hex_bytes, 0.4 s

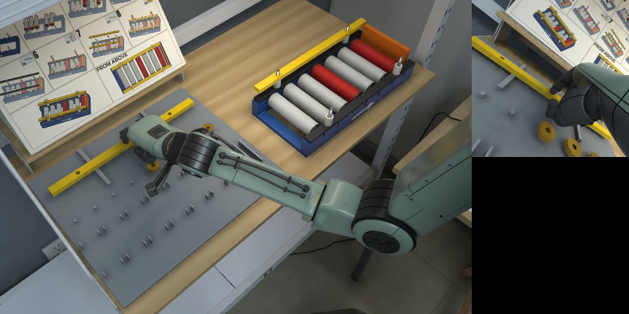R -220 831 635, -24 94 25, -64 -35 69, 0, tips 24 74 134, 26 117 150, 8 52 90, -14 49 80. Base. Camera 855, -1 80 61, 100 1 0

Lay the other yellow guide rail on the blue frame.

7FE75675F8E27EA7F4FFF800800800800800800800800800800800800800800800
